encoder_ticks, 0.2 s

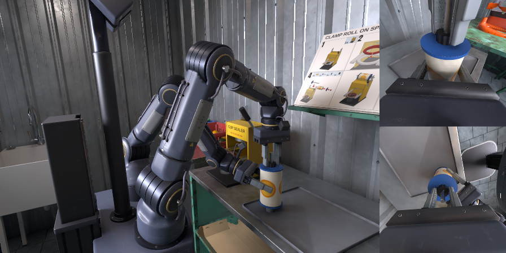R joints -21 23 -10 92 -17 70 122, 464 -171 193, 0 0 -100, -97 24 0, 30. L joints -65 63 -41 115 -28 -57 31, 465 -173 108, 53 -78 -34, -83 -56 0, 72. Torso joints 524. Base. Camera -87 -753 493, 39 90 -21, 91 -41 -6
1809,2312,1938,3096,1856,2846,3438,30,1303,2769,1581,3358,1724,1398,2400,72,524,0,0,2048

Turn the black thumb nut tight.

1773,2316,1888,3095,1878,2841,3675,41,1303,2768,1580,3358,1724,1399,2401,65,524,0,0,2048
